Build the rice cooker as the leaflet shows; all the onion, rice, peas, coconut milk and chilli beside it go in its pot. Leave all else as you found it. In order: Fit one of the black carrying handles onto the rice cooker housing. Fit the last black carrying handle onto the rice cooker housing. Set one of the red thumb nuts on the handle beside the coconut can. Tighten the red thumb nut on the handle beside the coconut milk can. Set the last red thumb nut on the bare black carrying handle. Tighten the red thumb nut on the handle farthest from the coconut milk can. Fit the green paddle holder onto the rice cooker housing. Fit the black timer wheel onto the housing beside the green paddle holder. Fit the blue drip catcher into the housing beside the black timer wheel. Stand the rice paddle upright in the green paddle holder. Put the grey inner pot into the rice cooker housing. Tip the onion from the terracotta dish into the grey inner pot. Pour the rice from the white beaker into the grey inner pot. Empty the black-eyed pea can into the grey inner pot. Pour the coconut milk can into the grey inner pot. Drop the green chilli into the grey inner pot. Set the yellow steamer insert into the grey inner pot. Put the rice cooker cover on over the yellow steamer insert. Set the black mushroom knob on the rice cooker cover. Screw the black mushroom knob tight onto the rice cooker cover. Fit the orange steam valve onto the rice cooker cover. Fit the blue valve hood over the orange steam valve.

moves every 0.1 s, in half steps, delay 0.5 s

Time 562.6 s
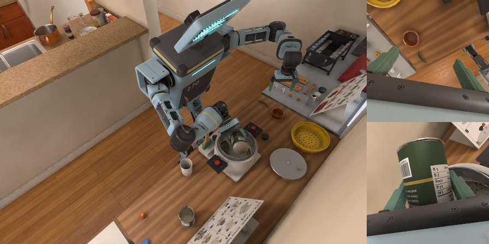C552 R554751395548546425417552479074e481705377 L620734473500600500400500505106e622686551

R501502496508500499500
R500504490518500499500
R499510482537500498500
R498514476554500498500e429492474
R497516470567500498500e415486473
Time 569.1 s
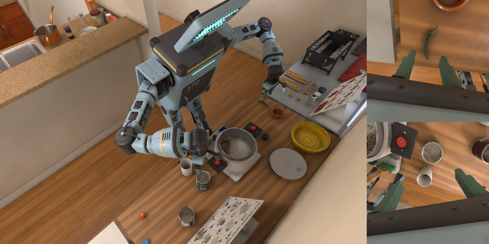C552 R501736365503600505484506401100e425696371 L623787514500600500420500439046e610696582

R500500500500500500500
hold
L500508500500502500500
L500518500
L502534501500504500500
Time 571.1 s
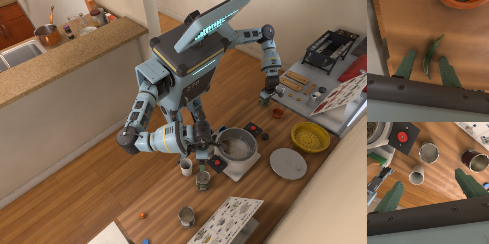C552 R502734366501600500495500400100e427695371 L623808515499600500417499444046e613703573

L500500500502500501497
hold
L500500500500500500497
hold
L500500500500500500497
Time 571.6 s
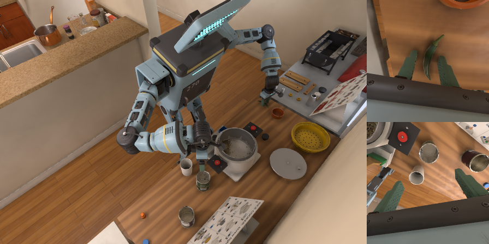C552 R502734366501600500495500400100e427695371 L623808515500600499417499444040e613703574

hold
L500500500500500500497
hold
L500500500500500500497
hold
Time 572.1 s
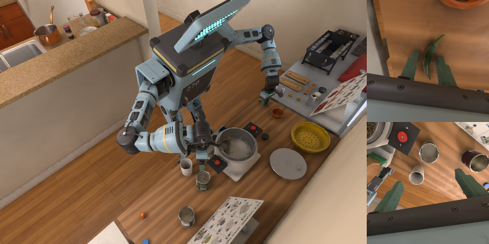C552 R502734366501600500495500400100e427695371 L623808515500600500417499444031e613703574

L500500500500500500497
hold
L500500500500500500497
hold
L500500500500500500497
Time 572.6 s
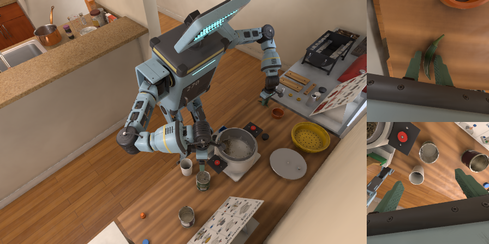C552 R502734366501600500495500400100e427695371 L623808515500600500417499444025e613703574

hold
L500500500500500500497
hold
L500500500500500500497
hold
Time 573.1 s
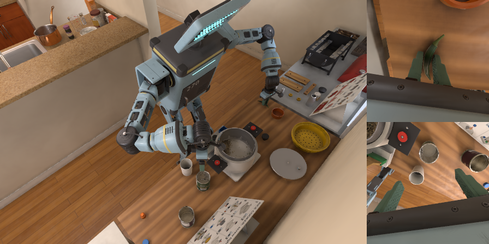C552 R502734366501600500495500400100e427695371 L623808515500600500417499444016e613703574

hold
hold
hold
L500490500
L498476499
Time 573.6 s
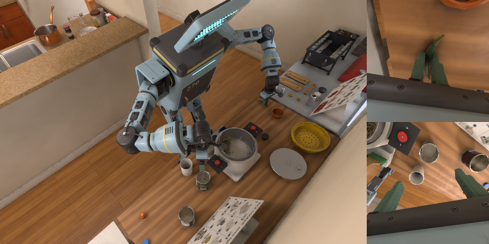C552 R502734366501600500495500400100e427695371 L623808515500600500417499444013e613703574

L496458495500498500500
L491444486500494500500
L476444462500486500500
L461450438500478500500
L452456424500474500500
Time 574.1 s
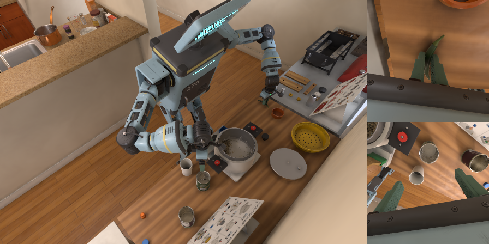C552 R502734366501600500495500400100e427695371 L623806515500600500417499444013e613702575

L449460421500470500500e524506445
L448460420500470500500
L448460420502470501500
L449460421502470501500
L449460421500470500500
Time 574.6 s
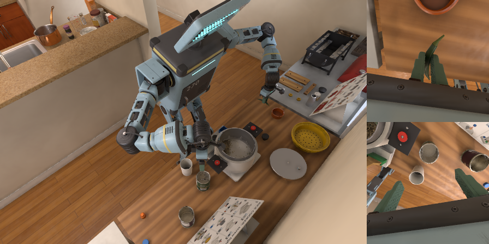C552 R502734366501600500495500400100e427695371 L615792503500600499427500432013e614701572

L449460419500470500500
L449460419499470502500e511502413
L449460419499470502500
L448460420500470500500
L449460421500470500500
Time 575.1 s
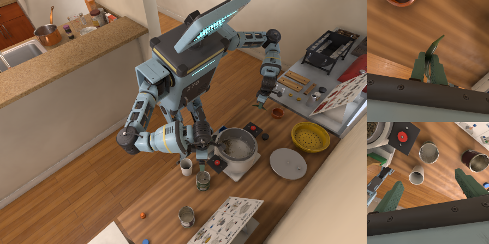C552 R502734366501600500495500400100e427695371 L602781481500600500448500414013e620704553

L450458420500470500500
L448458420500470500500e484492405
L448462420498470499500e480488407
L449466419497470500500
L447472417499468502500
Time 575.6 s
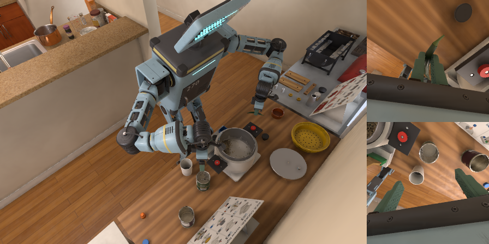C552 R502734366501600500495500400100e427695371 L589771462500600500471500404013e622704534

L445476413500468500500
L445486413500468500500
L445496413500468500500e447498415
L447502417500470500500e442498421
L453504427498472499500e444500432
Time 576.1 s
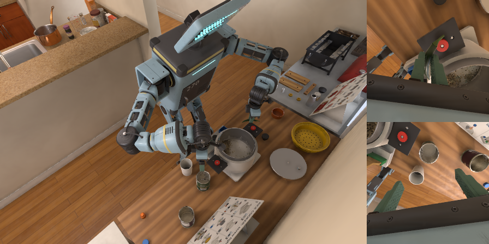C552 R502734366501600500495500400100e427695371 L573760437499600500503500400013e615703503

L460502440497478500500
L471504458497484500500
L484502475498490499500
L496502489500496500500
L500500497
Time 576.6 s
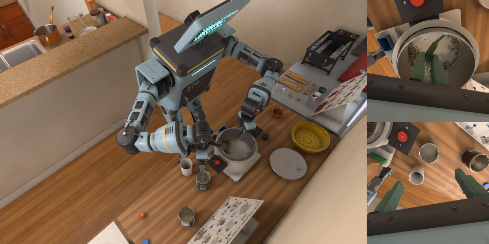C552 R502734365501600500495500400100e427695371 L559759415500600500531500405013e600703481

hold
hold
L500508500
L500520500
L500536500
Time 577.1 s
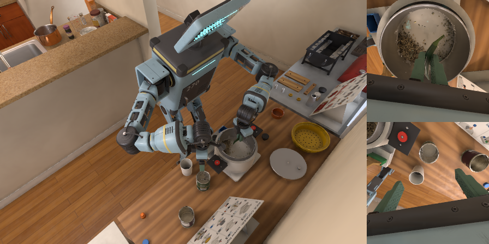C552 R502734366501600500495500400100e427695371 L555759409500600500539500408013e595703475

L500550500
L500564500
L500570500e492530501
L500570500
L500566500
